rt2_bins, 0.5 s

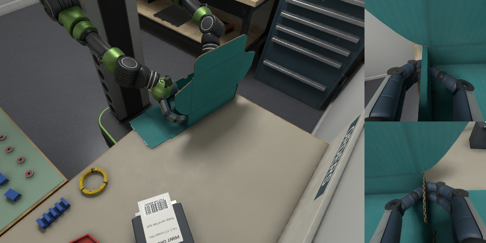R 535 -123 859, 88 1 -48, -1 -100 -3, 0, tips 0 -6 143, 12 8 141, -12 8 141. L 543 106 852, 80 6 -60, -8 -97 -21, 4, tips 0 16 141, 12 -6 146, -12 -2 145. Base. Camera 885 -462 1447, -45 43 -78, 67 74 2

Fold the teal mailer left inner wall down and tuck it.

0 128 128 128 128 128 128 255 128 128 128 128 128 128 128 128 128 128 128 128 128 127 128 255 128 128 128 128 128 128 128 128 128 128 128 128
